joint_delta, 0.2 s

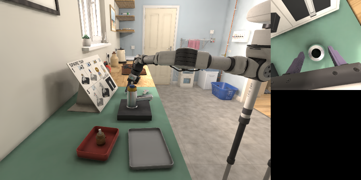R joints -13 99 102 75 96 67 -54, 890 -255 41, 37 -7 -92, -19 -98 0, 69. Torso joints 671. Camera 766 718 383, 7 -94 -34, -100 -8 1

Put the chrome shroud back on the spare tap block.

R501488509501511488493500
